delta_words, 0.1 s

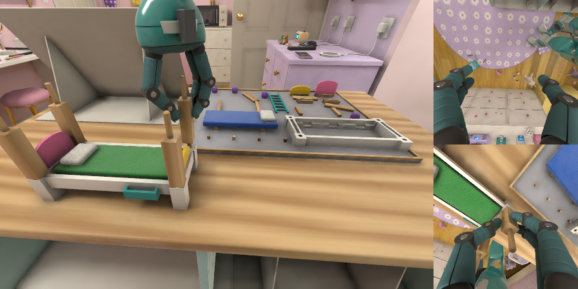R -56 130 285, 1 100 2, 78 -2 63, 14, tips 0 -15 145, 12 15 146, -12 16 146. L -409 -38 -232, 0 100 0, 100 0 -7, 112, tips 0 66 145, 12 -64 147, -12 -64 147. Base. Head -46 35. Camera 1058, 0 57 82, 100 0 0

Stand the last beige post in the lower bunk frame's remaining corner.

R down 6 tipaway 0 close 13t500514494i500490496m500489496 L right 0 open 1t500500500i500499500m500499500 B500500500
